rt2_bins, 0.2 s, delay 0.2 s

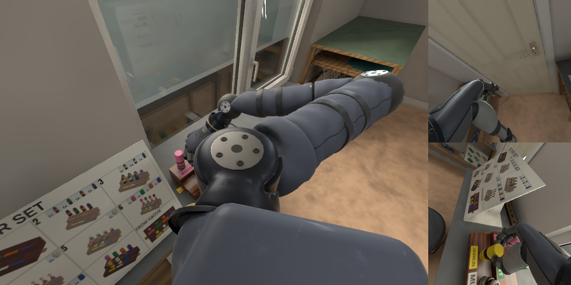R 205 -454 118, 0 0 -100, 87 49 0, 20, tips 15 29 124, 24 64 125, 6 63 125, -10 43 56, -22 42 51. L 440 320 475, 0 0 -100, -100 0 0, 96, tips 15 12 123, 21 -106 124, 4 -106 125, -13 -107 122, -28 -104 102. Base. Head -77 46. Camera 68 -79 623, 16 -68 -72, -97 -22 0

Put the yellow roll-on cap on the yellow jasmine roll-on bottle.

0 128 128 126 128 128 128 240 128 128 128 128 128 128 128 128 128 128 128 128 128 128 128 128 128 128 128 128 128 0 128 128 128 128 128 128 128 128 128 128 128 128 128 128 128 128 128 128 128 128
